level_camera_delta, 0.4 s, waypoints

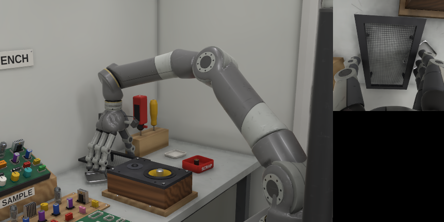R -178 498 1416, -1 100 -1, -58 -1 -82, 152, tips 0 -90 176, 30 88 178, 0 88 178, -30 88 178. Base. Camera 1341, 0 23 97, 100 -1 0

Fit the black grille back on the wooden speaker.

R500500500500500500469t500514499i500485499m500486499r500484500 B500500500
